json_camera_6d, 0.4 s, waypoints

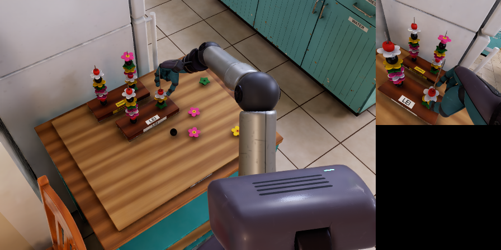R -85 -130 1335, -31 74 60, -71 -60 37, 24, tips 15 20 125, 15 74 126, 7 44 66, -10 41 58, -22 41 53. Base. Camera 1141, 2 -59 -81
{"arm": {"position": [-0.085, -0.130, 1.335], "rotation": [-0.637, 0.309, -0.706, -0.705, -0.603, 0.372], "gripper": 0.024, "thumb": [0.015, 0.020, 0.125], "index": [0.015, 0.074, 0.126], "middle": [0.007, 0.044, 0.066], "ring": [-0.010, 0.041, 0.058], "little": [-0.022, 0.041, 0.053]}, "base": [0.000, 0.000, 0.000]}

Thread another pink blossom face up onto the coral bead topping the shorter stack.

{"arm": {"position": [0.013, -0.078, 1.387], "rotation": [-0.640, 0.306, -0.705, -0.702, -0.606, 0.375], "gripper": 0.038, "thumb": [0.015, 0.010, 0.124], "index": [0.015, 0.083, 0.125], "middle": [0.006, 0.044, 0.074], "ring": [-0.010, 0.040, 0.065], "little": [-0.022, 0.040, 0.058]}, "base": [0.000, 0.000, 0.000]}
